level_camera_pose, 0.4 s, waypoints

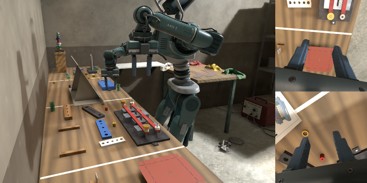R -170 382 1302, 1 100 0, 100 -1 6, 44. L 16 172 790, -1 100 1, 98 1 22, 44. Base. Camera 1344, 0 30 95, 100 -1 0
R458595576501600500600499506044 L504543448499600501598501522044 B500500500

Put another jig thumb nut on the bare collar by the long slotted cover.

B524432403
